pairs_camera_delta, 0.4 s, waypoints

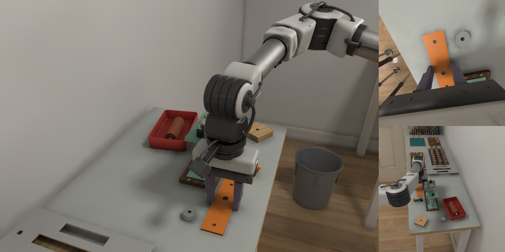R 67 147 630, 2 87 49, -93 -17 33, 41. Base. Camera 451, -2 -87 -49

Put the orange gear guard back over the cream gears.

position x=+0 y=-18 z=-10 grip=-10 | base forward=+0 left=+0 turn_left=+0.0
